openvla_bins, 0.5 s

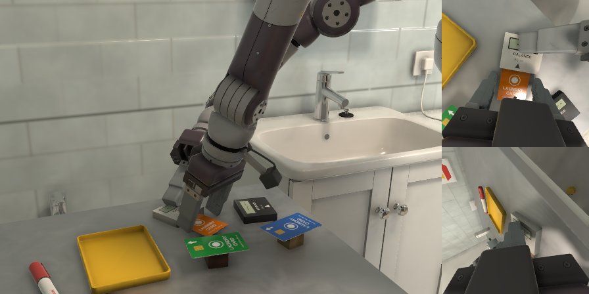R -85 90 908, -42 75 -52, 24 64 73, 0. L -34 112 865, -28 81 51, 60 -26 75, 66. Camera 1296, 1 -94 -33

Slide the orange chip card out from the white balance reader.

128 128 128 128 128 128 0 129 132 129 128 126 127 178
